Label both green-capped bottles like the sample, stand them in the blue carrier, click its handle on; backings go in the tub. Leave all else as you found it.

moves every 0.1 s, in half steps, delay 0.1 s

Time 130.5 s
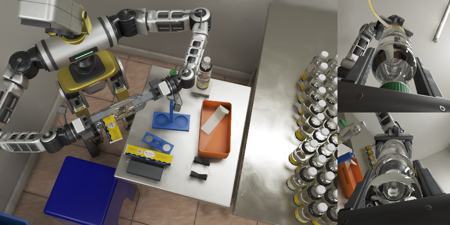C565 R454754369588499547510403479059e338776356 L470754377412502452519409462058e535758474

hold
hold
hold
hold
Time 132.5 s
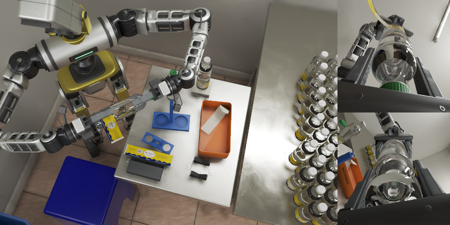C565 R454754369588499547510403479059e338776356 L470754377412502452519409462058e535758474

hold
hold
hold
hold
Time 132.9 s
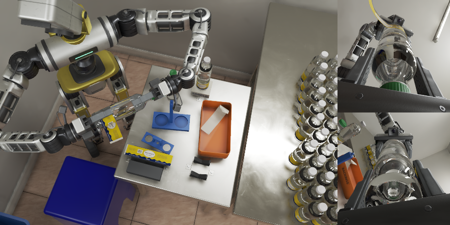C565 R454754369588499547510403479059e338776356 L470754377412502452519409462058e535758474

hold
hold
hold
hold
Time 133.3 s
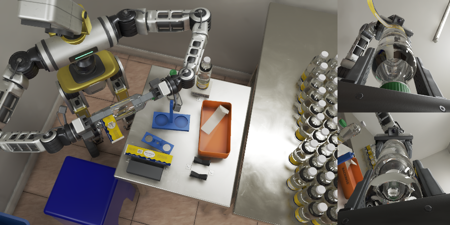C565 R454754369588499547510403479059e338776356 L470754377412502452519409462058e535758474

hold
hold
R500500500500500500510
R500500500500500500507
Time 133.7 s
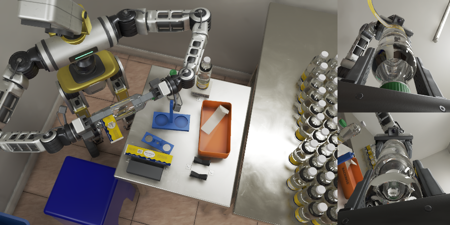C565 R454754369588499547510403479059e338776356 L470754377412502452519409462058e535758474

hold
hold
hold
hold
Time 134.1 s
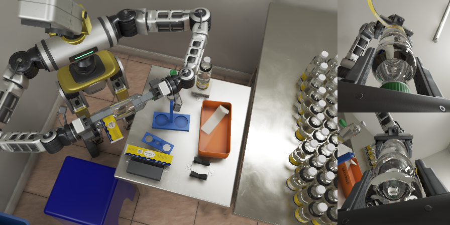C565 R454754369588499547510403479066e338776356 L470754377412502453519409462058e535758474

hold
hold
hold
hold
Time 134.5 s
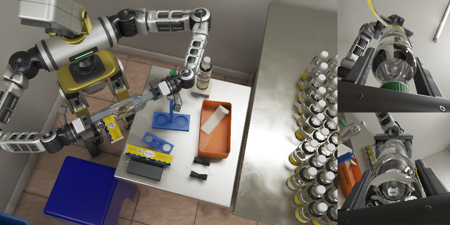C565 R454754369588499547510403479066e338776356 L470754377412502452519409462058e535758474

hold
hold
hold
hold
